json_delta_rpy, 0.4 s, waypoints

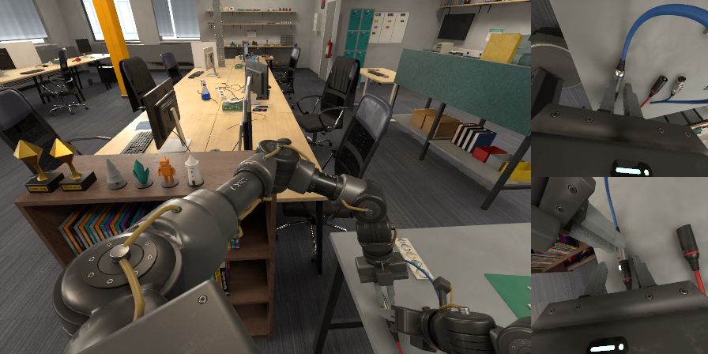R 536 135 37, 23 55 -80, 74 -64 -22, 45. L 560 169 36, 2 -42 -91, 72 -62 31, 15. Base. Camera 102 73 642, 49 68 -55, 81 -58 0

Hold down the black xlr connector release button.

{"right": {"position": {"x": 0.1, "y": -0.1, "z": 0.0}, "rotation": {"roll": 0.2, "pitch": 0.2, "yaw": 0.0}}, "left": {"position": {"x": -0.2, "y": -0.1, "z": 0.0}, "rotation": {"roll": 0.0, "pitch": 0.1, "yaw": 0.0}, "grip": 0.44}, "base": {"forward": 0.5, "left": 0.0, "turn_left": 0.0}}
